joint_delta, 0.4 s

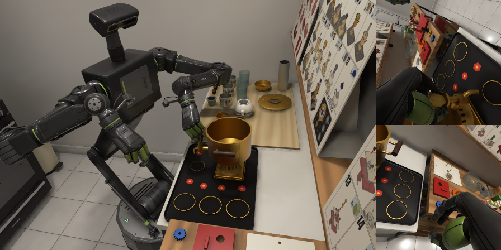R joints 97 82 -75 133 -102 82 -129, 390 -302 255, -1 0 -100, 100 1 -1, 18, tips 15 30 124, 23 63 126, 6 63 125, -10 40 66, -21 39 60. L joints 74 25 -76 124 41 -80 17, 428 -20 166, 45 18 -87, -37 93 0, 8, tips 15 -30 124, 15 -62 124, 7 -45 62, -10 -43 56, -22 -42 51. Torso joints 378. Base. Camera 966 -705 827, -54 63 -56, 80 59 -12

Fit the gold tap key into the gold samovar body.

R500500500500500500500501t500500499i500500500m500500500r500500500l500500500 L497502498502496502501492t501489497i502514495m500500500r500500500l501500500 B500500500
